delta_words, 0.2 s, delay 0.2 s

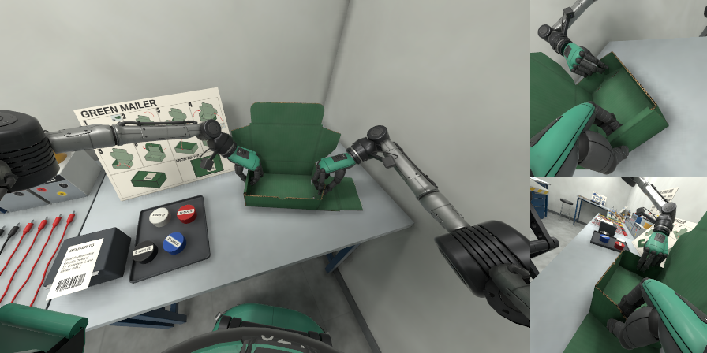R 180 468 356, -21 94 -27, -98 -21 4, 0, tips 20 38 123, 22 52 126, 5 45 121, -10 40 60, -17 33 72. L -61 469 402, -2 100 5, -100 -2 7, 4, tips 15 -36 124, 23 -55 123, 6 -55 122, -10 -44 55, -22 -42 51. Base. Head 8 42. Camera 509, -1 74 67, 100 1 0

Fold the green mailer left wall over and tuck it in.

R right 1 down 11 near 1 tipnear 2t501533482i496479490m500489493r500500500l499501502 L left 1 down 1 away 2 tipright 6 close 4t501488497i500500500m500499501r500501501l501500500 B500500500
